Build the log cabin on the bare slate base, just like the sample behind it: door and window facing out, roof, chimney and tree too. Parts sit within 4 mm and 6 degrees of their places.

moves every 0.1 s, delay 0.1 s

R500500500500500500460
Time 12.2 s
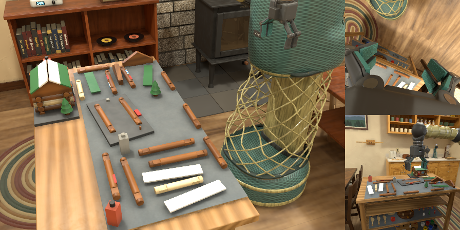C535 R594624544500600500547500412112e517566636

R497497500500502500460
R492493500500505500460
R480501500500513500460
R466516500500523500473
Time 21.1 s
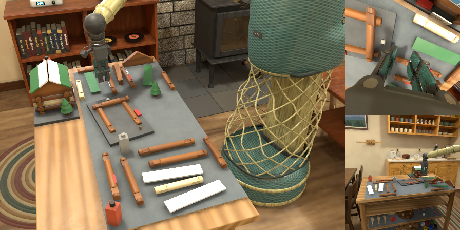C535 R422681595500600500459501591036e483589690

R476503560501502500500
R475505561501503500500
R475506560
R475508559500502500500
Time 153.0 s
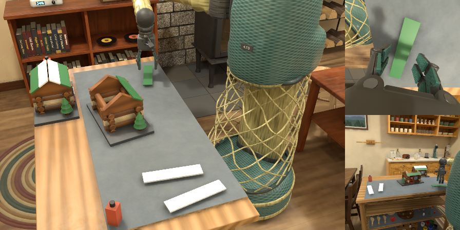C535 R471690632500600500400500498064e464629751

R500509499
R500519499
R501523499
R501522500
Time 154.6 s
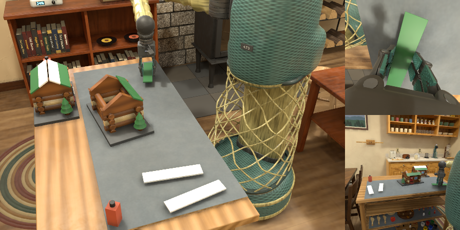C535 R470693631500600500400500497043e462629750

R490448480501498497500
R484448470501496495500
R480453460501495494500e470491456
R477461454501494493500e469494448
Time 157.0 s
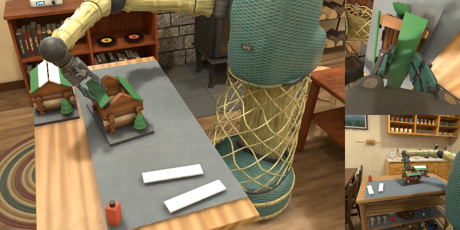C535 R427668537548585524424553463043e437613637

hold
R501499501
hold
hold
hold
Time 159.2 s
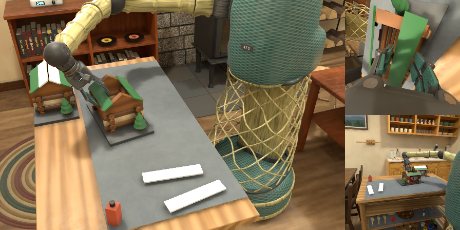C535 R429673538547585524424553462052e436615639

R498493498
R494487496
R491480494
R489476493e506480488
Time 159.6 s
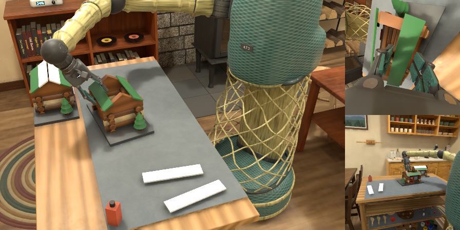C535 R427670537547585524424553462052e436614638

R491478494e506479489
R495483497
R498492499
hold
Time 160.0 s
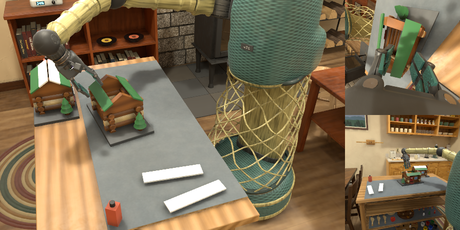C535 R423661535547585524424553462052e438607634

hold
R501499500
hold
hold
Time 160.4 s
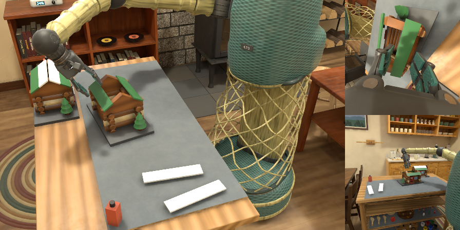C535 R423661535547585524424553462052e438607633

B502500504
B507500517
R501500498 B515500535
R502502495 B521501551
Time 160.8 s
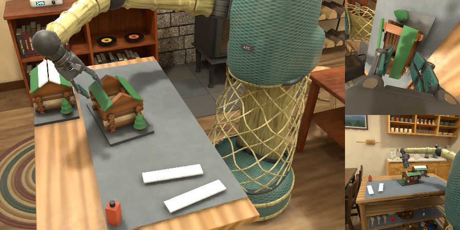C535 R425660528546585525425553460052e438607629

B524501561
R502500498 B525502563
B524502558
B520501547
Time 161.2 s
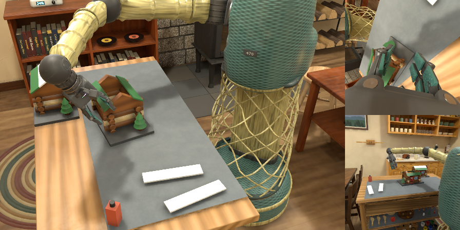C535 R443661487541585533434553447052e437607591

B513501530
R499498503 B506500513
R499497505
hold
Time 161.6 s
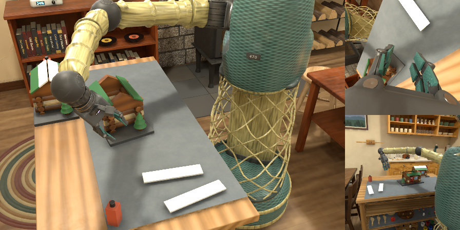C535 R452661471538585536438553442052e439607569

hold
hold
hold
R501498500 B500500500
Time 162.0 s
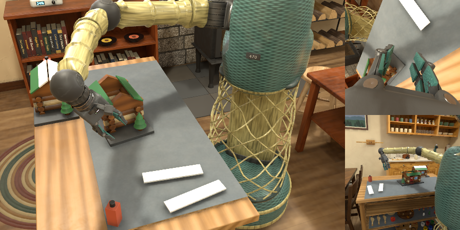C535 R452661471538585536438553442052e439607569

R501492496499502501500
R502487489498506503500
R504492472495515507500
R506503455492525511500
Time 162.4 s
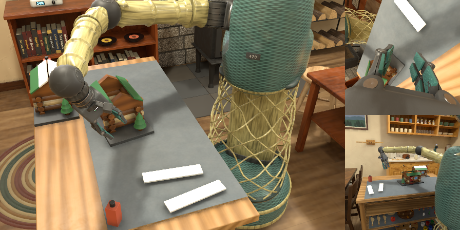C535 R452658465538588528428547448052e441604567

R507514445492530514500
R507521441493533516500
R508526439494533517500
R508528441496533518500
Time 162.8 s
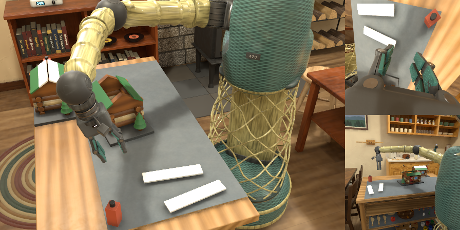C535 R454666440524597505404524486052e449603556

R507529445498531518500
R506528451499527516500
R504523466500519511500
R503518481500511507500
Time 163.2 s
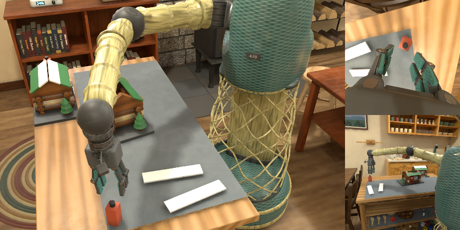C535 R456678419504600501403503525052e466607538

R500509492499506504500
hold
R500500500
hold
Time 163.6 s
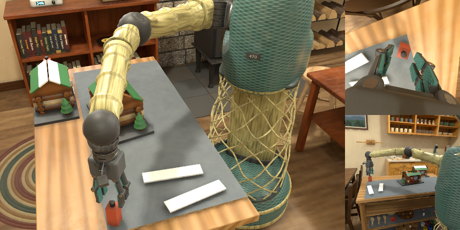C535 R456680417500600500405500530052e468608535

hold
hold
R499509501
R498519502
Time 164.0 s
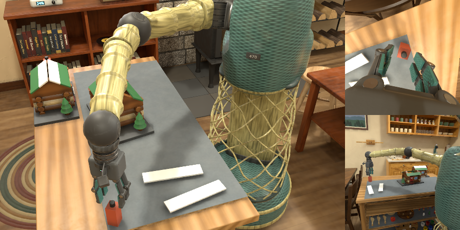C535 R456680417500600500404500530052e468608535

R499524501
R500522500
R501517500
R501511500
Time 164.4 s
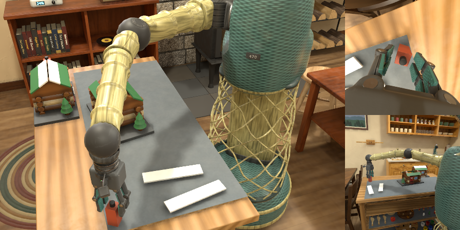C535 R455691417500600500404500530052e468614535

R500505500
R500501500500500500472
hold
hold
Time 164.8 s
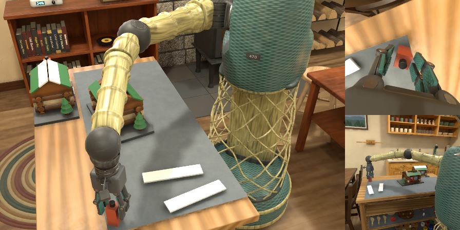C535 R455693417500600500404500530044e468615535

hold
R500499501
R500491502
R500482506
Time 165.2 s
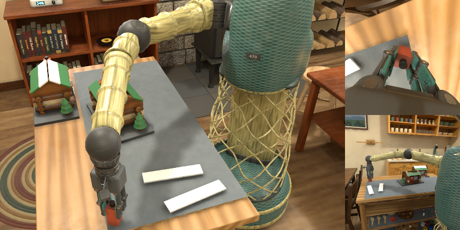C535 R455691418500600500404500530031e467614535

R498473517500498500490
R495469530500496500500
R491467542500494499500
R490468550501493499500
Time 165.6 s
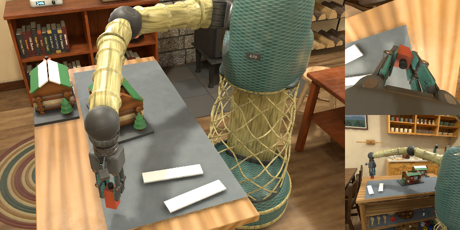C535 R453679430499600499403500524031e456602549

R489470554501493499500
R490471556501492500500
R490473557501492500500
R489475557501492499500
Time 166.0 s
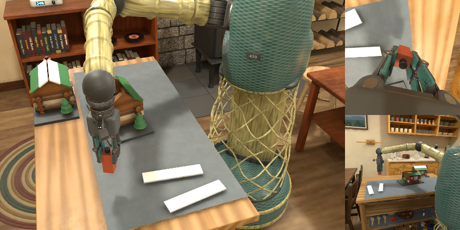C535 R449666454499600499401499513031e441591573

R489478557501492499500
R488479558502492499500
R489479559502492500500
R489479559501492500500
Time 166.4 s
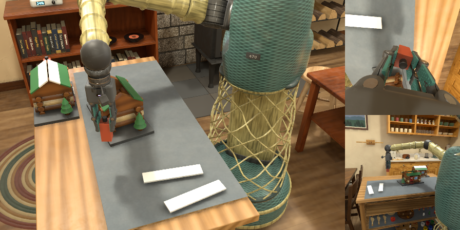C535 R445657480500600499400500500031e431587598

R489480559501492500500
R489481559501492499500e485507558
R489482559501492499500e487511558
R488482559501492500500e490513557
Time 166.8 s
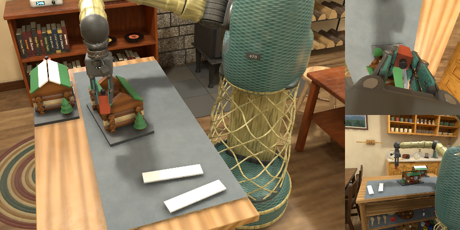C535 R440649506500600499401500488031e425590625

R488483560501491500500e492517557
R489485561502491500500e494521557
R489486560502492500500e496526555
R488488560501492500500e499529554
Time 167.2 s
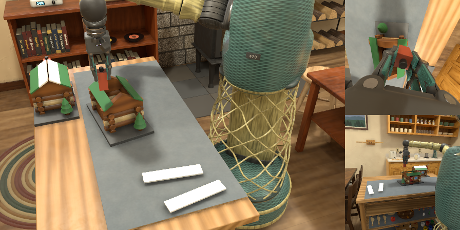C535 R437643529500600499403499477031e423596645

R488490561501492500500
R489492562501491500500
R488497561502491500500
R488505559502492500500
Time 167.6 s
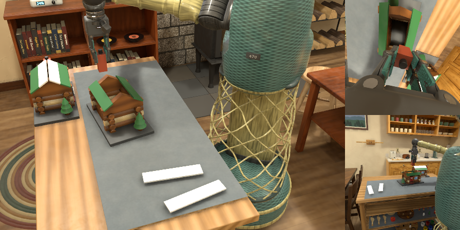C535 R431640560500600499407499463031e425616675

R490521550501494500500
R493536538501495500500
R497546520
R499548506501499500500
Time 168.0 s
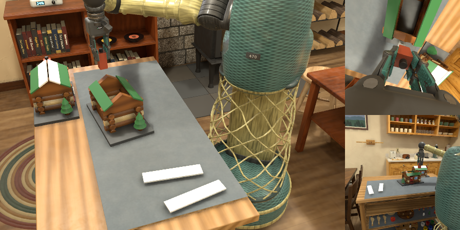C535 R429654576500600499410500456031e430634690

R501538500
R502524499
R502511500
R502502500
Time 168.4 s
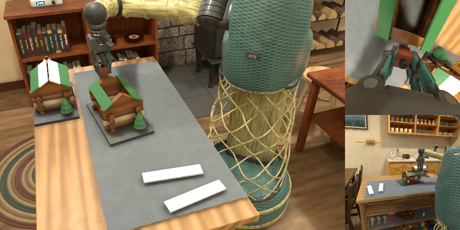C535 R428666576500600500410500456031e431638692

hold
hold
hold
hold
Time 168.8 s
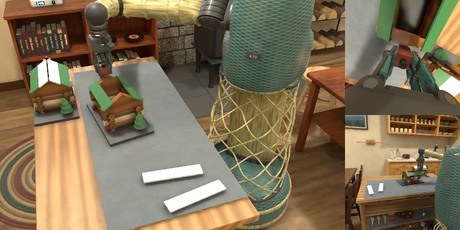C535 R429666576500600500410500456031e432638692

R500500500
R500499499
hold
hold
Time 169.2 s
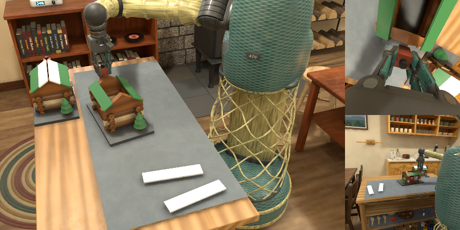C535 R428666576500600500410500456031e432638692

hold
R501500500
R501501500
R502503500
R502504499
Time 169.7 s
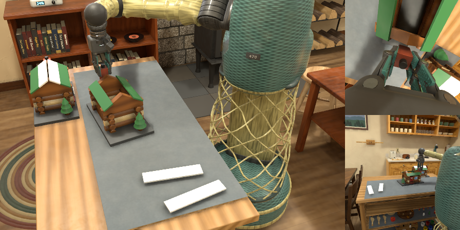C535 R428667576500600500410500456031e432638692

R502505499500500499500
R502505499
R502505500
R501504500
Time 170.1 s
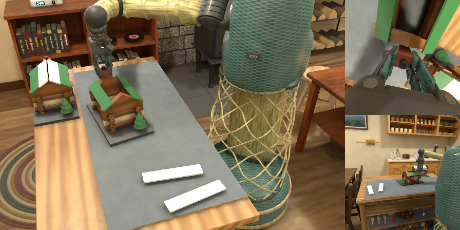C535 R429669576501600500410501456031e432638693

R501504500
R501506500
R501505500
R501502500
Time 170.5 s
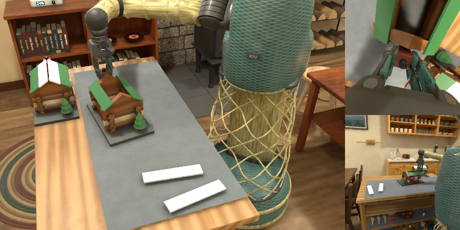C535 R429672576501600500410501456031e432639693

hold
hold
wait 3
R502499499
hold
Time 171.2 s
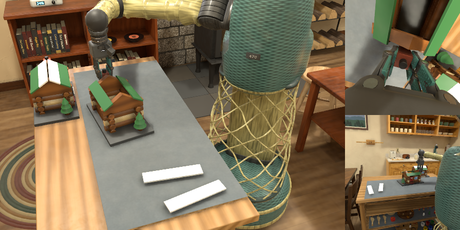C535 R429672576501600500410501456031e432639693

R501499500
hold
R501500500500499500510
hold
hold
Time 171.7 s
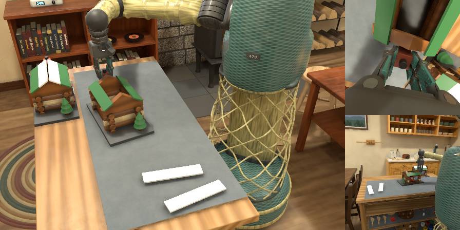C535 R429672576501600500411501455031e432639693

R500499500
R500497500
R501489500
R502479498
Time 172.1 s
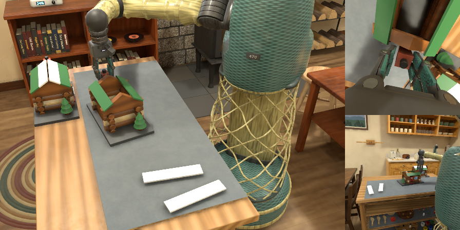C535 R429672576501600500411501455041e432639693

R506466491500498500500
R512459481500494500500
R522469465501489501500
R532484451501484501500
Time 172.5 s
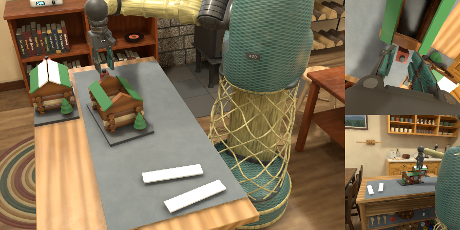C535 R433657570501600500414500449041e427627683

R536497445500482500500
R537505445500482499500
R536510446499482499500e495462444
R535513446499481500523e497468442
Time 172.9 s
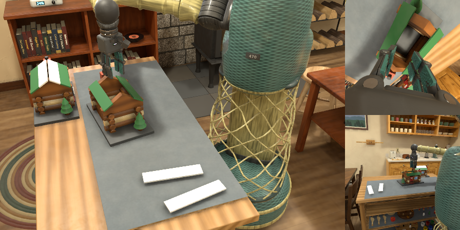C535 R445655549500600502428501431041e423610665

R534516447499482500500e500473439
R534517446499482499500
R535517446499482499500
R535518446499482500500
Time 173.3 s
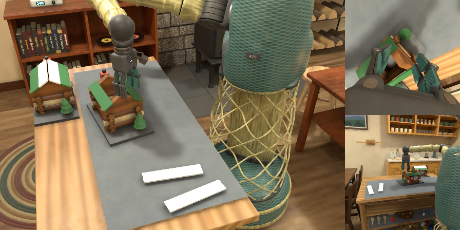C535 R460662525500600502450501414064e423596637

R535520447498482500500
R534520447498483499500
R534521448499483499500e516501438
R534522448499482500500e518505439
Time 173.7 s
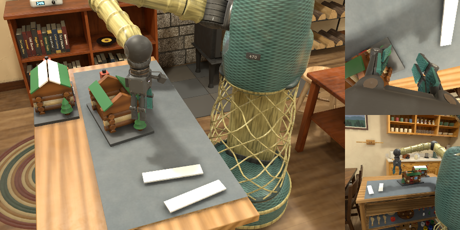C535 R476671498500600501477501403064e429590601

R534522447499482500500e521507440
R533523448499483500500
R531523451498484500500
R528522457498485500500
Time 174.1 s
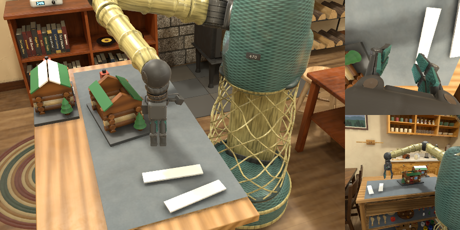C535 R490681475500600501504501400064e439593575

R520519469499489499500
R512514481499494500500
R504507491
R501502498499499500500
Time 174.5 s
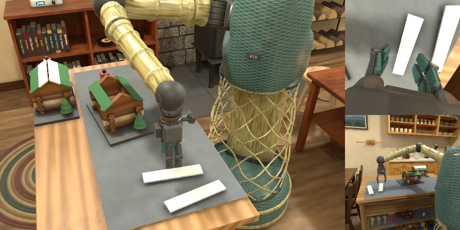C535 R498688462500600501518501402064e445597564

hold
hold
hold
R500500500
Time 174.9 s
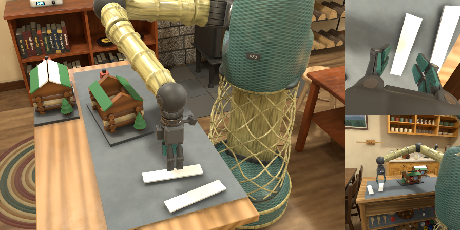C535 R498688462500600500518500402064e445597564

R499500500
hold
hold
hold
R501510500
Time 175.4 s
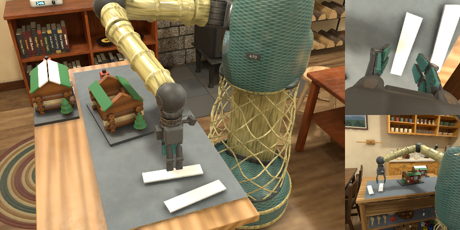C535 R497688462500600500518500402064e445597564

R502520499
R502524499
R501522500
R501518501
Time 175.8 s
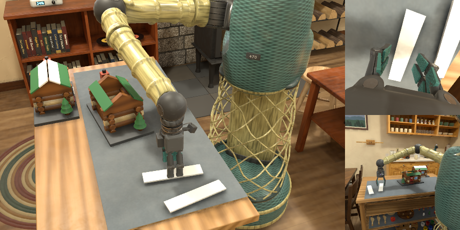C535 R498696462500600500518500402064e445600562

R500512500
R500506500
R501501500500500500472
hold
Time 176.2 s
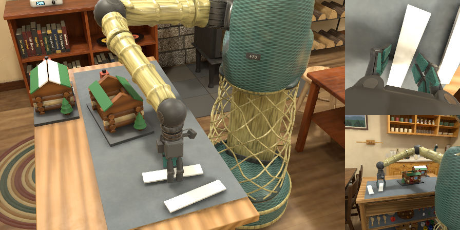C535 R498701462500600500518500402063e445603561

hold
hold
R500498500
R499490501
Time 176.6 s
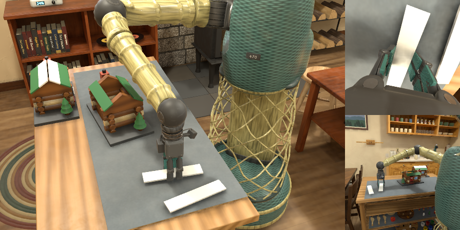C535 R498701462500600500518500402043e445603561

R498480503500501500500
R492468510502505500490
R483460519504509500500
R473458530505514501500
